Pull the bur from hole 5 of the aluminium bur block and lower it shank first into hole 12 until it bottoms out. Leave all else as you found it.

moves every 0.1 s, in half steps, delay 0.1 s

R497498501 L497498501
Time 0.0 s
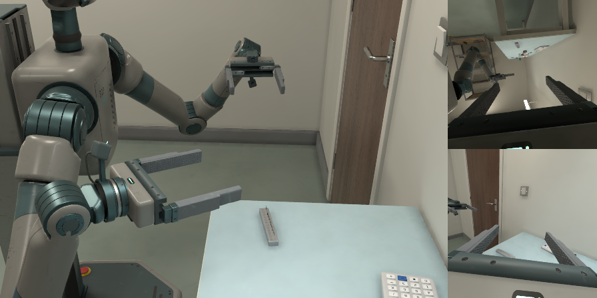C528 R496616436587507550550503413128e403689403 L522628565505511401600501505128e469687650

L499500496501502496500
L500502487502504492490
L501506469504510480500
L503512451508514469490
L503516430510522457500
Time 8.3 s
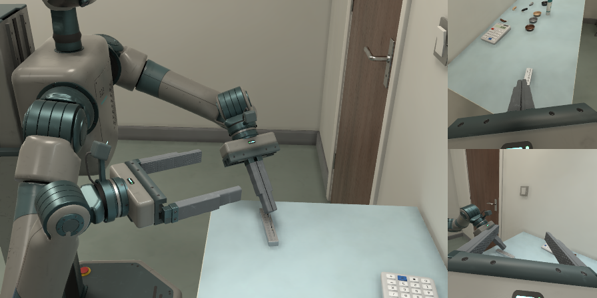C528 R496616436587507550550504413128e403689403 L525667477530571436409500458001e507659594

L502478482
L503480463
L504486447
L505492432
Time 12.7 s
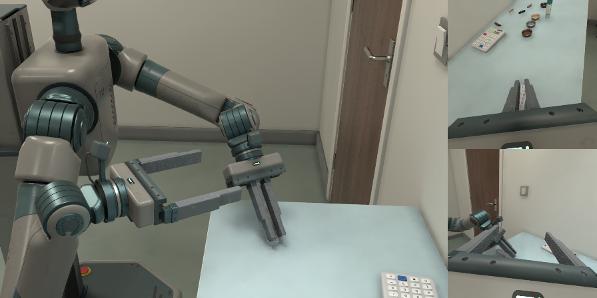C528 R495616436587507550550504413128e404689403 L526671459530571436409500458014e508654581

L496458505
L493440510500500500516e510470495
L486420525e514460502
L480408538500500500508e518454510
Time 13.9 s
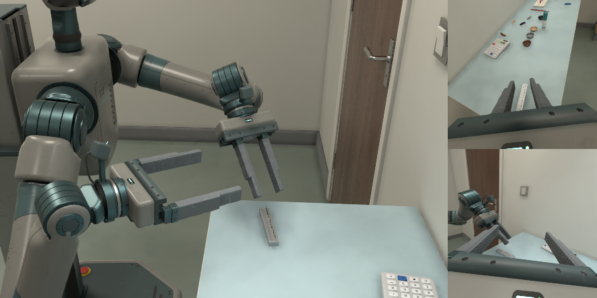C528 R496616436587507550550504413128e403689403 L522649468530571436409500458042e512642584

hold
hold
hold
hold
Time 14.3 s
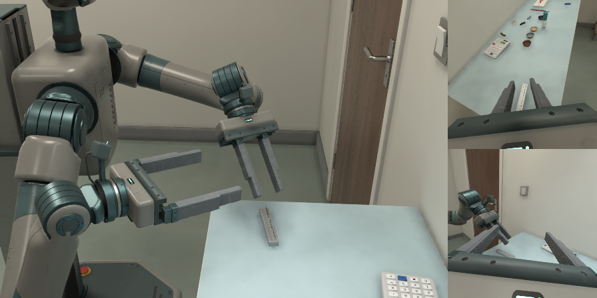C528 R495616436587507550550504413128e403689403 L522649468530571436409500458042e512642584

hold
hold
hold
hold
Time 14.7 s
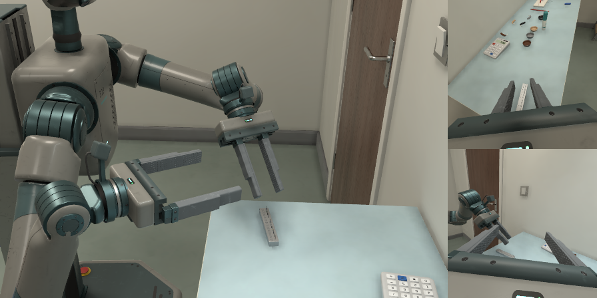C528 R496616436587507550550504413128e403689403 L522649468530571436409500458042e512642584

done
